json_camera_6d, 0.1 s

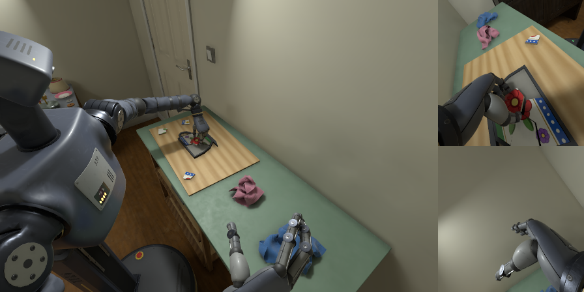R 75 136 358, 18 -61 77, 89 -24 -39, 96, tips 15 -12 123, 21 106 124, 4 106 125, -13 107 122, -28 104 102. L -124 -37 1210, -19 74 65, -57 -62 54, 33, tips 15 -13 124, 15 -79 126, 6 -44 68, -10 -41 60, -21 -40 55. Camera 1594, -3 -76 -65
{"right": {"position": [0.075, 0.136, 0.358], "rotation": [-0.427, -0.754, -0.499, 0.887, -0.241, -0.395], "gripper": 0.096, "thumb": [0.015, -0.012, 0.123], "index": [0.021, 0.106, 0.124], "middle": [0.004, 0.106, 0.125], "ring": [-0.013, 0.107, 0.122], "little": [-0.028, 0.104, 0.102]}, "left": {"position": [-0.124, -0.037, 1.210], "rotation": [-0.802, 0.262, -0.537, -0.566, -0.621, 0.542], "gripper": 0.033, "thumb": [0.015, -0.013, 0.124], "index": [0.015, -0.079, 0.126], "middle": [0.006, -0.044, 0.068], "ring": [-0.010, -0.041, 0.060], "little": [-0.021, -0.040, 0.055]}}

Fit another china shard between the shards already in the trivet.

{"right": {"position": [0.075, 0.136, 0.358], "rotation": [-0.427, -0.754, -0.499, 0.886, -0.240, -0.396], "gripper": 0.096, "thumb": [0.015, -0.012, 0.123], "index": [0.021, 0.106, 0.124], "middle": [0.004, 0.106, 0.125], "ring": [-0.013, 0.107, 0.122], "little": [-0.028, 0.104, 0.102]}, "left": {"position": [-0.124, -0.033, 1.214], "rotation": [-0.802, 0.263, -0.537, -0.567, -0.621, 0.542], "gripper": 0.018, "thumb": [0.015, -0.018, 0.124], "index": [0.015, -0.074, 0.126], "middle": [0.006, -0.044, 0.068], "ring": [-0.010, -0.041, 0.061], "little": [-0.021, -0.039, 0.055]}}
